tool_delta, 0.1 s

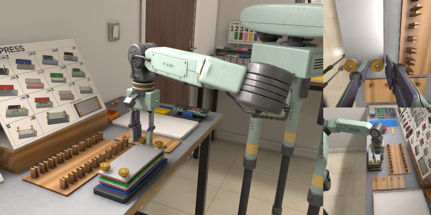R -46 372 861, 0 100 0, -88 0 48, 35. Base. Camera 1306, 1 31 95, 100 -3 0

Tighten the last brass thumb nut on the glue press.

R500500500500500500500 B500500500
